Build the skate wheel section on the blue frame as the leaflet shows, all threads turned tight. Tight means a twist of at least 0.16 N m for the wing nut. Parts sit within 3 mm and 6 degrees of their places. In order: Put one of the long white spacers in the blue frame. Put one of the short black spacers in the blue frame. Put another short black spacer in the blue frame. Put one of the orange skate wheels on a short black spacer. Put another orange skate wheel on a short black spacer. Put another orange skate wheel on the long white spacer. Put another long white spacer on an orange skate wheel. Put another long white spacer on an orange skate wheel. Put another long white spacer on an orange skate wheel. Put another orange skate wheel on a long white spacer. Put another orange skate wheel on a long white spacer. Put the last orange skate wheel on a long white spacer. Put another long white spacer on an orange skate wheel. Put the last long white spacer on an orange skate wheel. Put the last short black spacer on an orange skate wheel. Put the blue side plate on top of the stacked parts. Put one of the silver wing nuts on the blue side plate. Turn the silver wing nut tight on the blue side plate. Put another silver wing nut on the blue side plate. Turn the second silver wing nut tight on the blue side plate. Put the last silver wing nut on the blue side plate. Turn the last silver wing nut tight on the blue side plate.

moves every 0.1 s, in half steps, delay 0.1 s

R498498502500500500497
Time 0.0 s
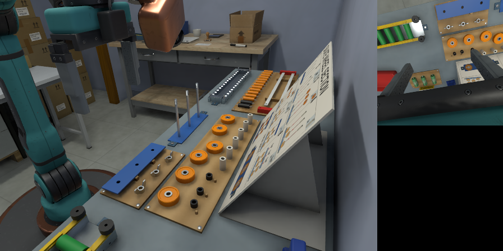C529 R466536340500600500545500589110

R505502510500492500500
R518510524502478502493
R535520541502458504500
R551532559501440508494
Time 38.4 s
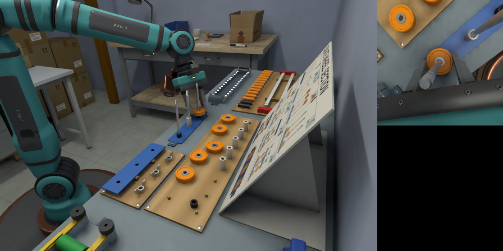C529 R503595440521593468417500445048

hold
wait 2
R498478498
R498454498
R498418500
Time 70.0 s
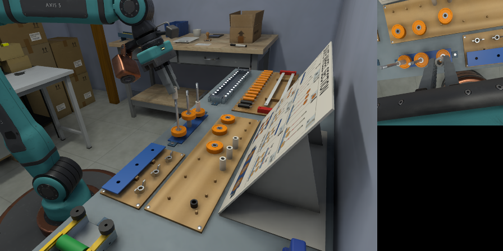C529 R486563410534593484459500409015

R498536500
R498554500
R498574502
R498590502
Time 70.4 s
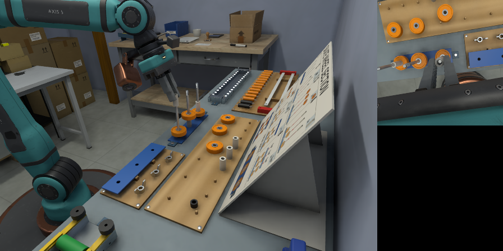C529 R486570410534593484459500409015

R498592502
R498578500
R498560500
R498538500
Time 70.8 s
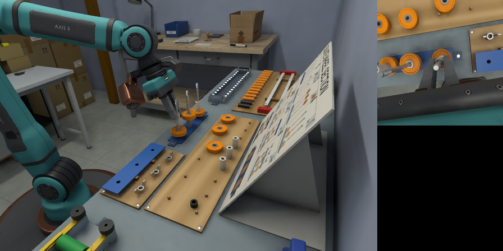C529 R486584410535593484459500409015

R498520500500500500510
R498508500
hold
hold
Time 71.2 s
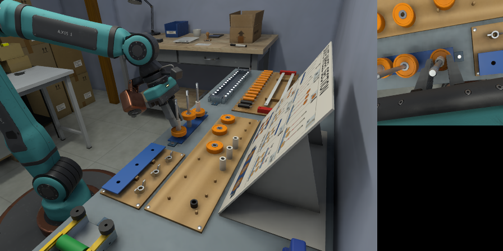C529 R486588410534593484459500409025

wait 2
R498480502
R498460502
R498426502
R500402498
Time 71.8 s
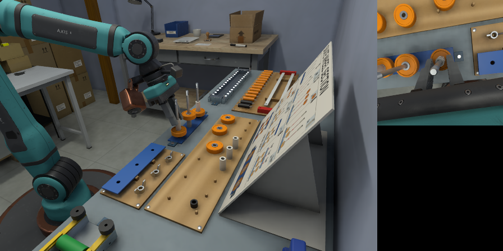C529 R486586410534593484459500409025

R517386489
R538388479500502500504
R569418466500504500500
R594456454500506500504
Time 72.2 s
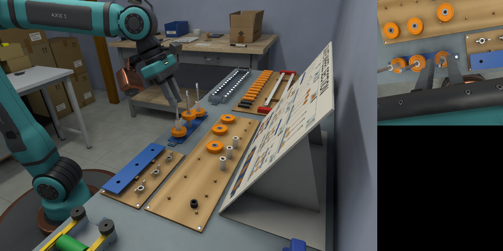C529 R488569408534593484459500409026

R611496445500506500500
R613526443500506500500
R609550445500506500500
R601566448
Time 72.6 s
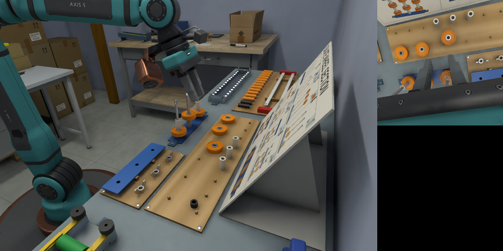C529 R505566400533593484456500410030

R594576452500504498500
R584578457500504498500
R561572467
R538558479
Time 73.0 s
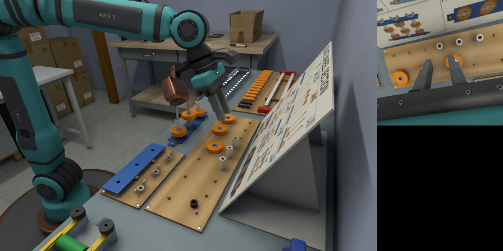C529 R521577392533593483454500411030

R517536491
hold
hold
hold
